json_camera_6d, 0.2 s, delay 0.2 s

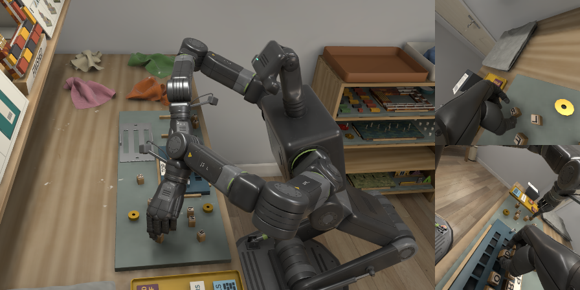R -97 56 1340, -8 81 59, 17 59 -79, 5, tips 15 32 124, 16 60 125, 7 45 63, -10 42 56, -22 42 51. L -147 214 1109, -8 81 58, 37 -52 77, 18, tips 15 -23 124, 15 -71 126, 7 -43 74, -10 -40 66, -21 -39 59. Base. Camera 894, 8 -81 -58
{"right": {"position": [-0.097, 0.056, 1.340], "rotation": [0.982, -0.037, 0.183, 0.169, 0.591, -0.788], "gripper": 0.005, "thumb": [0.015, 0.032, 0.124], "index": [0.016, 0.060, 0.125], "middle": [0.007, 0.045, 0.063], "ring": [-0.010, 0.042, 0.056], "little": [-0.022, 0.042, 0.051]}, "left": {"position": [-0.147, 0.214, 1.109], "rotation": [-0.928, -0.274, 0.254, 0.365, -0.523, 0.770], "gripper": 0.018, "thumb": [0.015, -0.023, 0.124], "index": [0.015, -0.071, 0.126], "middle": [0.007, -0.043, 0.074], "ring": [-0.010, -0.040, 0.066], "little": [-0.021, -0.039, 0.059]}, "base": [0.000, 0.000, 0.000]}

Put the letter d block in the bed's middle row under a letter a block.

{"right": {"position": [-0.097, 0.054, 1.341], "rotation": [0.982, -0.038, 0.183, 0.170, 0.591, -0.788], "gripper": 0.000, "thumb": [0.017, 0.045, 0.120], "index": [0.018, 0.049, 0.121], "middle": [0.007, 0.045, 0.063], "ring": [-0.010, 0.042, 0.056], "little": [-0.021, 0.041, 0.052]}, "left": {"position": [-0.148, 0.213, 1.110], "rotation": [-0.928, -0.274, 0.254, 0.365, -0.523, 0.770], "gripper": 0.019, "thumb": [0.015, -0.023, 0.124], "index": [0.015, -0.071, 0.126], "middle": [0.007, -0.043, 0.073], "ring": [-0.010, -0.040, 0.065], "little": [-0.021, -0.039, 0.059]}, "base": [0.000, 0.000, 0.000]}
